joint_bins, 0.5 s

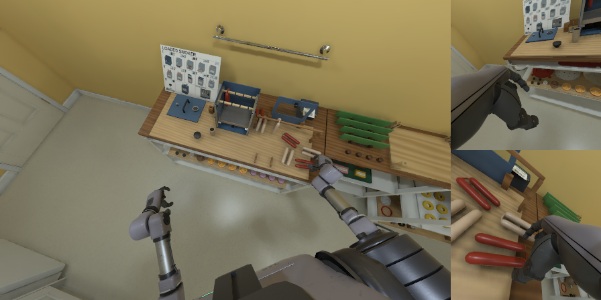R joints -26 36 76 -8 -32 79, 268 -608 48, 1 -1 -100, 62 -78 2, 47, tips 15 4 124, 24 89 126, 5 43 74, -11 40 66, -27 38 59. L joints -22 1 114 11 -54 10, 362 237 126, 2 -27 -96, -99 -13 1, 36, tips 15 -11 124, 24 -81 126, 5 -43 74, -11 -40 66, -27 -38 59. Torso joints 708. Base. Camera 213 -19 935, 34 -12 -93, -33 -94 0

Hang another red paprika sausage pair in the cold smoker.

138 120 111 123 139 123 75 128 140 128 127 117 128 128 128 126 128 128 127 128 128 127 128 128 128 128 128 128 96 128 128 128 128 128 128 128 128 128 128 128 128 128 128 128 128 128 128 128
